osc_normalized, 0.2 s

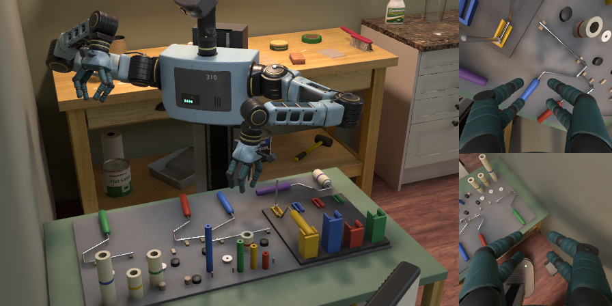R 382 -263 341, 53 -3 -85, -5 -100 0, 37, tips 19 -27 131, 19 27 131, -19 27 131, -19 -27 131. L 413 212 123, 10 -13 -99, 93 -35 14, 35, tips 19 26 131, 19 -26 131, -19 -26 131, -19 25 131. Base. Camera 1762 555 950, -85 -24 -46, -27 96 -1

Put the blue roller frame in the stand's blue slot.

[0.000, 0.000, 0.000, 0.000, 0.000, 0.000, 0.33, 0.000, 0.000, 0.000, 0.000, 0.000, 0.000, 0.000, 0.000, 0.000, 0.000, 0.000, 0.000, -0.014, -0.075, -0.045, 0.056, 0.015, -0.215, 0.37, 0.000, 0.000, 0.000, 0.000, 0.000, 0.000, 0.000, 0.000, 0.000, 0.000, 0.000, 0.000, 0.000, 0.000, 0.000]
